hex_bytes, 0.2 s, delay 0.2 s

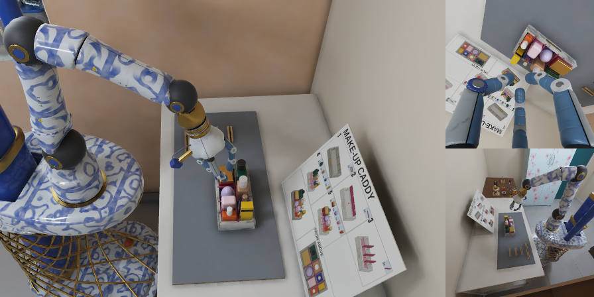R 16 823 636, 38 92 -9, -8 13 99, 21, tips 0 -19 147, 16 9 146, -16 10 147. Base. Camera 1049, 1 76 65, 100 -2 0

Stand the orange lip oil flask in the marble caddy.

8498807CA80B7B0801D9D800800800800800800800800800800800800
